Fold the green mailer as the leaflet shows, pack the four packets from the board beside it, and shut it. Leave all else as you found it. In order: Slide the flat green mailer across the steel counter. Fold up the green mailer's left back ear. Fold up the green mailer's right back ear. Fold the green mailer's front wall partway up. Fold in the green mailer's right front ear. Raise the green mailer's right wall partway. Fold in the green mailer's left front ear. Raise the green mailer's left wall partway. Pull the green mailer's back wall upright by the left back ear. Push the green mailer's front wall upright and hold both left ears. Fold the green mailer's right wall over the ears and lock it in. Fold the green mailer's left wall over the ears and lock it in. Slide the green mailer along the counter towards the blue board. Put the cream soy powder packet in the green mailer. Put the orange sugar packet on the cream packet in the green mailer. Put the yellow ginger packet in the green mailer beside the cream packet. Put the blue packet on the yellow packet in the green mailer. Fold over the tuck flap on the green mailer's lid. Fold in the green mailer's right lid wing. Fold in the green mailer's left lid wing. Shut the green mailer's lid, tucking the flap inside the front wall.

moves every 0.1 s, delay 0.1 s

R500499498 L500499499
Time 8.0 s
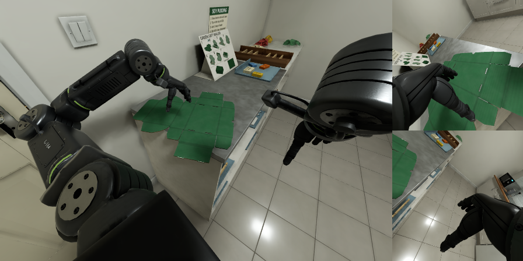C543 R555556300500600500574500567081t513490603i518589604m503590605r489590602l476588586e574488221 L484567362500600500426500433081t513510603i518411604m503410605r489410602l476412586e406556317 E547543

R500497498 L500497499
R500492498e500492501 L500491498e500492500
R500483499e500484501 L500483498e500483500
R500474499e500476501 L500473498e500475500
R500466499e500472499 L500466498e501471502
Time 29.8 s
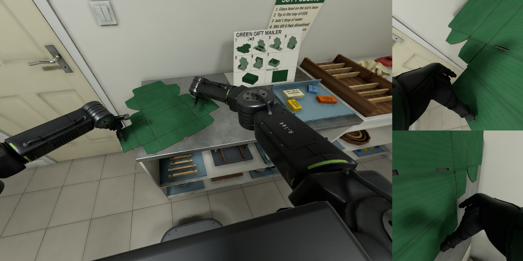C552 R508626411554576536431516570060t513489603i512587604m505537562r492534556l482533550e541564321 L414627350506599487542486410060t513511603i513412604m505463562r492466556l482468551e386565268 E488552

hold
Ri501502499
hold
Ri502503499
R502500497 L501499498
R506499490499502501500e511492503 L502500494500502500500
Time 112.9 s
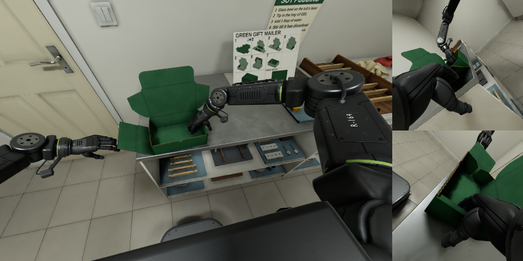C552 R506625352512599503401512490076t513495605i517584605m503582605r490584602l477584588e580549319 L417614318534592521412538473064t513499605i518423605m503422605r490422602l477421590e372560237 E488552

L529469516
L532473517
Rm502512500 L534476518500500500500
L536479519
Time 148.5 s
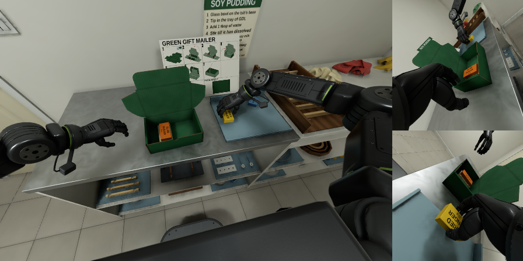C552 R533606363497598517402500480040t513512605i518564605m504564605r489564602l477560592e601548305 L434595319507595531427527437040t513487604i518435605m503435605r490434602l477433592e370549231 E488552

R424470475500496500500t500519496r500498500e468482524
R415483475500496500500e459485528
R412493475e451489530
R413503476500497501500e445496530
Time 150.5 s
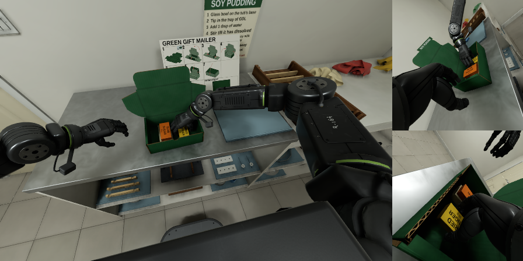C552 R485624349495598517403500474057t513504605i518573606m503573606r489574602l477576591e572555320 L434595319507595531427527437040t513487604i518435605m503435605r490434602l477433592e370549231 E488552

hold
Rt500501500
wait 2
R501477499
R502454499
R506431499e513464497 Le500500501
R514423499500501500500t500499500i500501500m500501500r500501500l500501500e518459494
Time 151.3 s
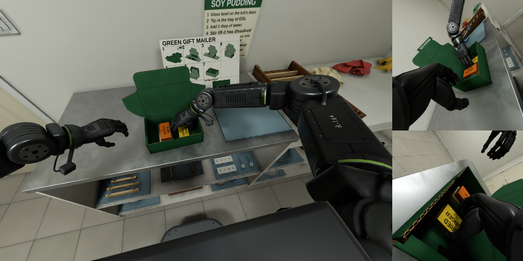C552 R485619349495598517403500474057t513505605i518574606m503574606r489574602l477576591e573552320 L434595319507595531427527437040t513487604i518435605m503435605r490434602l477433592e370549231 E488552

R535434504502504500500
R557452510503508500500i500501500
R576473516505512499500
R586488520506514499500e559497465
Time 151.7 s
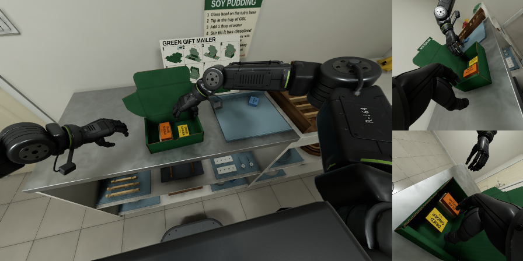C552 R496597351496598520402500479058t513504605i518574606m503575606r489575602l477576591e587541314 L434595319508595531427527437040t513487604i518435605m503435605r490434602l477433592e371550231 E488552

R589498523506515499500e556502462
R588502526506515499500e549503462
R586504531507516499500
R584505536507516499500
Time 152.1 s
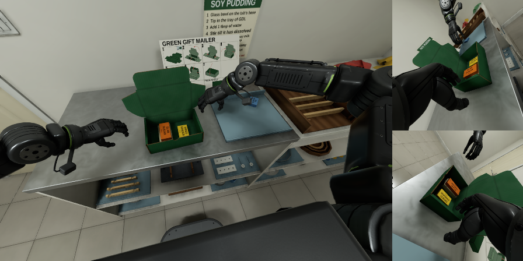C552 R522596359500596527400501494058t513504605i518575606m503575606r489575602l477576591e603542303 L434595319507595531427527437040t513487604i518435605m503435605r490434602l477433592e370550231 E488552

R582505542507516499500
R580505547507516499500
R576505552507516499500e506506493
R573506556508516499500e499506502
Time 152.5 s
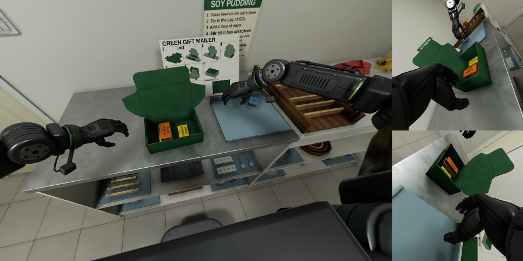C552 R547598372505594533401501511058t513504605i518575606m503575606r489575602l477576591e609545296 L434595319507595531427527437040t513487604i518435605m503435605r490434602l477433592e370550231 E488552

R570509559508515499500e491507511
R566514558508515499500
R557525552507513499500
R547534542506511499500
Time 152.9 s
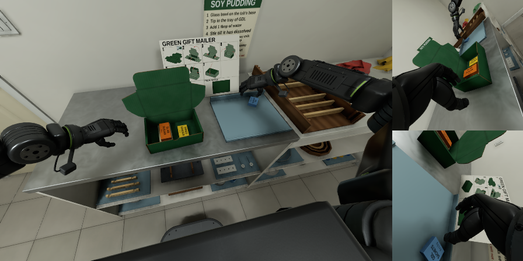C552 R568601390511592538404500527058t513504605i518575606m503575606r489575602l477576591e606548300 L434595319507595532427527437040t513487604i518435605m503435605r490434602l477433592e370550231 E488552

R531529527
R517519514
hold
R501502500501501499500
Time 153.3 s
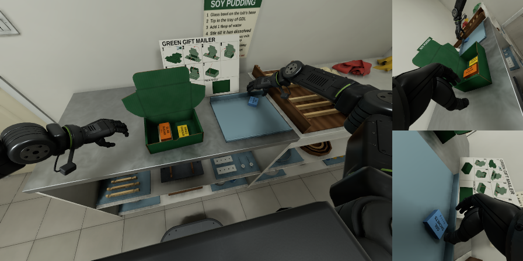C552 R578609399514590541406499534058t513504605i518575606m503575606r489575602l477576591e602553303 L434595319507595531427527437040t513487604i518435605m503435605r490434602l477433592e370550231 E488552

hold
hold
hold
hold
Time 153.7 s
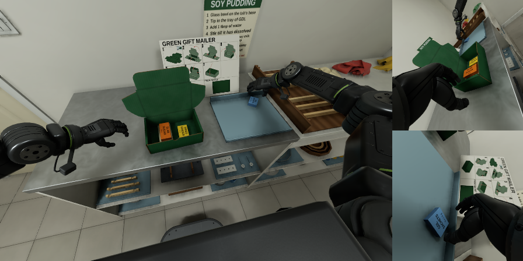C552 R578609399515590541406500534058t513504605i518575606m503575606r489575602l477576591e602553304 L434595319507595531427527437040t513487604i518435605m503435605r490434602l477433592e370550231 E488552

hold
R499499499
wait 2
R500506500500504500500
R502513501500508500500
R502523501
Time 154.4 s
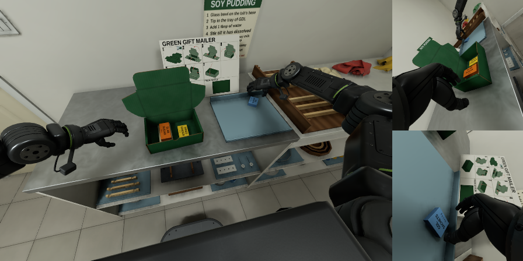C552 R578611400516590541407500537058t513504605i518575606m503575606r489575602l477576591e601553304 L434595319507595531427527437040t513487604i518435605m503435605r490434602l477433592e370550231 E488552

R502529501500505500500t500502500i500498500m500497500r500497500l500497500
R501530500t500508500i500492500m500492500r500491500l500492500
R500527499t500512500i500489500m500488500r500488500l499488500
R500518499t500511500i500489500m500489500r500490500
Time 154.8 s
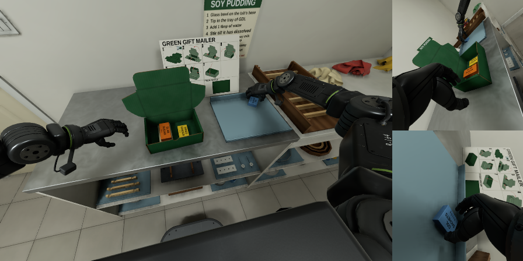C552 R579620400518590540409500541045t513510605i518568606m504568606r489567602l478567592e600558305 L434595319507595531427527437040t513487604i518435605m503435605r490434602l477433592e370550231 E488552

Rt500503500i500499500m500499500r500495500l499497499
Rt501509499i500497499m500500499r500498500
Rt502517497i499494499m500497499
Rt502518497i499492499m500495499
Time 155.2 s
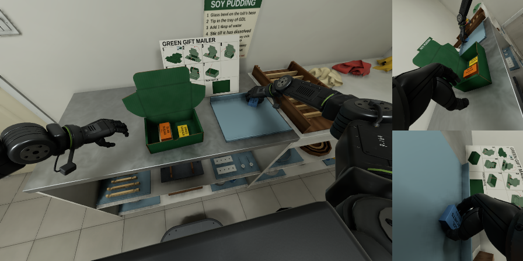C552 R579622400518590540409500541041t512513605i518566605m503566605r489562602l477564591e599559305 L434595319507595531427527437040t513487604i518435605m503435605r490434602l477433592e370550231 E488552

Rt502518497i500489499m500492499r500498500l500498500
Rr500497500l500497500
hold
R499497498
R496484495500499500500r500497499e505488499
R491468490500498500500e512478493
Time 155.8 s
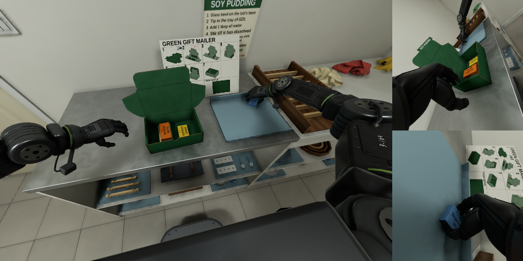C552 R579622400518590540409500541040t513513605i518566606m503566606r489560602l477562591e599558305 L434595319507595531427527437040t513487604i518435605m503435605r490434602l477433592e370550231 E488552

R478454478500493500500e520470485
R463450463500489500500e525470479
R450455450500485500500e525475477
R442464442500483500500e521480476
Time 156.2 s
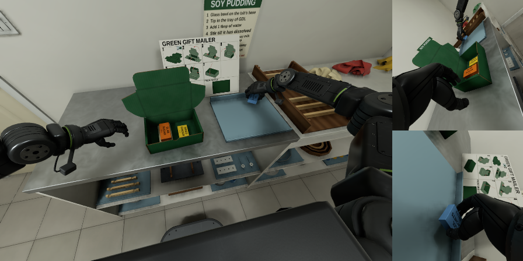C552 R573611395516590541407500536040t513513605i518566606m503566606r489558601l477561591e604551301 L434595319507595531427527437040t513487604i518435605m503435605r490434602l477433592e370550231 E488552

R436473439499481501500e516486481
R433479439499481501500e509490489
R429483442499480501500e502492497
R425485445499481500500e495492506
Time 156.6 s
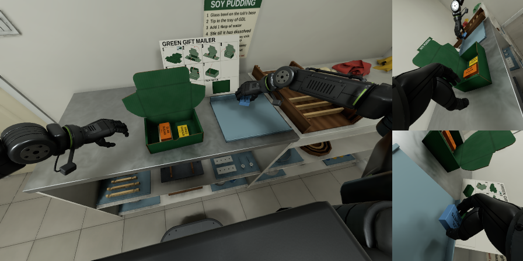C552 R552601376507590544401500516040t513513605i518566606m503565606r489558601l477561591e611545294 L434595319507595531427527437040t513487604i518435605m503435605r490434602l477433592e370550232 E488552

R421488451499481500500e486491516
R418489456500482500500e477491525
R415491462500483501500e467490533
R413493467500484501500
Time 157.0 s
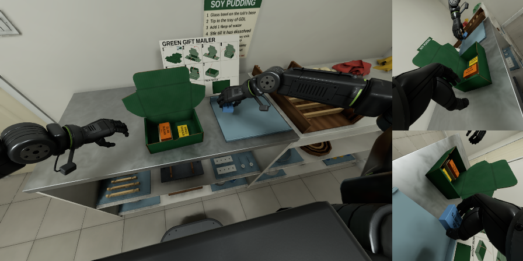C552 R528597362499590544400501497040t513513605i518566606m503565606r489558601l477561591e605542300 L434595319507595531427527437040t513487604i518435605m503435605r490434602l477433592e370550232 E488552

R412496471499485501500
R412500473499486501500
R418513476500487501500e441500538
R429528479500490501500e442508533
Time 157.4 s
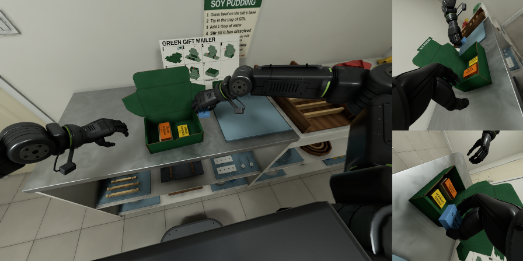C552 R501596354492590543402501482040t513513605i518566606m503565606r489558601l477561591e590540312 L434595319507595531427527437040t513487604i518435605m503435605r490434602l477433592e370550231 E488552

R450546485500493501500e455519524
R471558490e468527516
R488556495
R497546497t500514498i499492499m500495499
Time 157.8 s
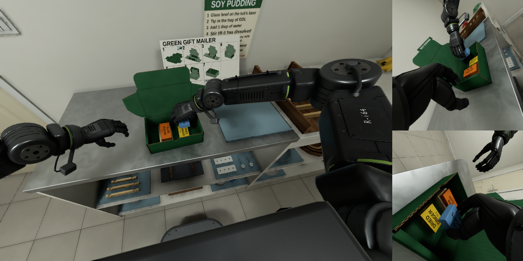C552 R486608350489590542403500475040t513513605i518566606m503565606r489558601l477561591e580544318 L434595319507595531427527437040t513487604i518435605m503435605r490434602l477433592e371550231 E488552

R500529498t500505500i500497500m500498500
Rt500499500i500501500m500501500r500501500l500501500
Rt500499500i500501500m500501500r500502500l500502500
Rt500499500i500502500m500502500r500503500l500503500
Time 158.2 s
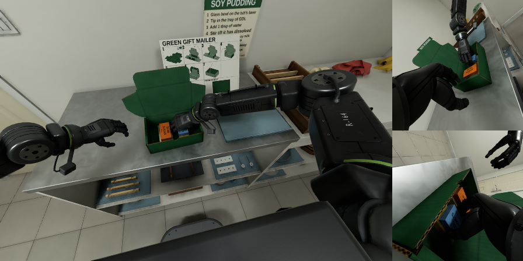C552 R485619349488590542403500474042t513512605i518566606m503566606r489558601l477562591e577550319 L434595319507595531427527437040t513487604i518435605m503435605r490434602l477433592e370550231 E488552

Rt500498500i500502500m500503500r500503500l500503500
Rt500495500i500505500m500505500r500507500l500507500
Rt500493500i500507500m500507500r500514501l500510500
Ri500505500l501508500
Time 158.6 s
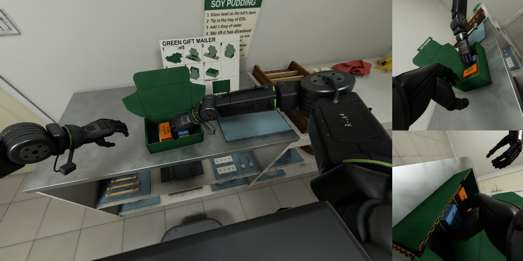C552 R485619349488590542403500474050t513508605i518570606m503570606r489564601l477568592e577550319 L434595319507595531427527437040t513487604i518435605m503435605r490434602l477433592e370550231 E488552

R501499499t500497500
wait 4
Rt500501500
R502500499
hold
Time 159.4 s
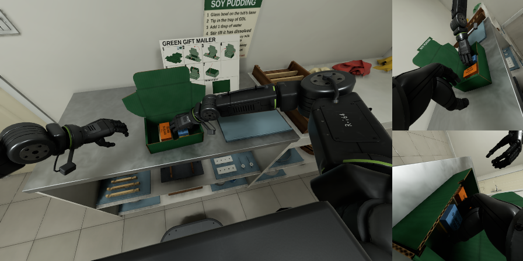C552 R485619349488590542403500474057t513504605i518574606m503575606r489574602l478574591e577550319 L434595319507595531427527437040t513487604i518435605m503435605r490434602l477433592e370550231 E488552

hold
hold
hold
R500499499e499506500
Re505516497
